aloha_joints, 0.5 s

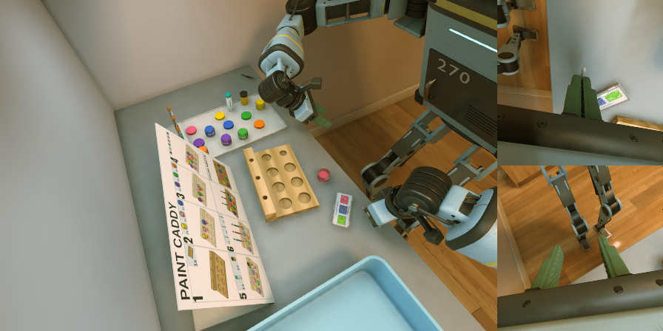R joints 102 43 -90 92 -54 98 -110, 386 -190 107, -71 27 -65, 36 93 0, 50. L joints 89 41 -77 111 75 -82 -28, 445 133 42, -2 -20 -98, 99 -10 0, 1. Torso joints 411. Base. Camera 818 270 683, -19 -56 -80, -90 43 -8
[1.557, 0.715, -1.352, 1.941, 1.303, -1.430, -0.496, 0.01, 1.781, 0.757, -1.579, 1.612, -0.947, 1.707, -1.912, 0.45, 0.411, 0.000, 0.000, 0.000]

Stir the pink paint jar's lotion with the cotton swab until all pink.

[1.448, 0.811, -1.308, 1.907, 1.341, -1.254, -0.615, 0.00, 1.782, 0.757, -1.579, 1.611, -0.947, 1.707, -1.911, 0.45, 0.411, 0.000, 0.000, 0.000]
